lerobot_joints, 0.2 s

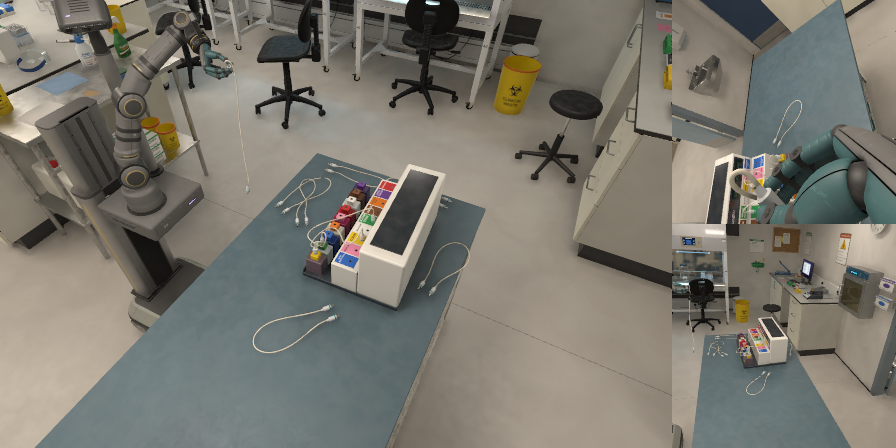R joints -60 11 4 49 115 -101 -1, 405 234 1407, 98 16 -12, 5 -79 -61, 8, tips 13 28 105, 20 49 106, 5 49 105. Torso joints 526. Base. Camera 1248 -704 1977, -31 62 -72, 90 45 -1
{"j1.pos": -59.9, "j2.pos": 10.7, "j3.pos": 3.6, "j4.pos": 48.8, "j5.pos": 115.1, "j6.pos": -100.6, "j7.pos": -0.6, "grip.pos": 10, "thumb_x.pos": 12.9, "thumb_y.pos": 27.9, "thumb_z.pos": 104.5, "index_x.pos": 19.6, "index_y.pos": 48.9, "index_z.pos": 105.8, "middle_x.pos": 5.4, "middle_y.pos": 49.0, "middle_z.pos": 105.0, "t1.pos": 526.2, "forward.pos": 0.0, "left.pos": 0.0, "turn_left.pos": 0.0}

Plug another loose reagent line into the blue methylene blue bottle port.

{"j1.pos": -59.9, "j2.pos": 10.8, "j3.pos": 3.6, "j4.pos": 48.7, "j5.pos": 115.1, "j6.pos": -100.6, "j7.pos": -0.6, "grip.pos": 0, "thumb_x.pos": 14.8, "thumb_y.pos": 44.8, "thumb_z.pos": 98.5, "index_x.pos": 18.1, "index_y.pos": 40.0, "index_z.pos": 102.7, "middle_x.pos": 5.2, "middle_y.pos": 41.6, "middle_z.pos": 102.3, "t1.pos": 526.2, "forward.pos": -2.0, "left.pos": -20.0, "turn_left.pos": 0.1}
